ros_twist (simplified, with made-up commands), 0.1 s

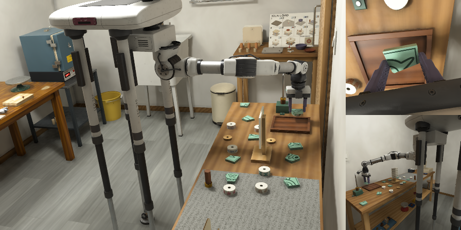R 759 345 77, -1 -1 -100, 95 30 -1, 56. Base. Camera 1110 -1451 877, -47 78 -40, 87 48 -10

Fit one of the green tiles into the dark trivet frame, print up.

twist: {linear: {x: 0.041, y: 0.009, z: -0.079}, angular: {x: -0.01, y: -0.01, z: -0.26}}
gripper: {position: 0.046}
cmd_vel: {linear: {x: 0.000, y: 0.000}, angular: {z: 0.00}}
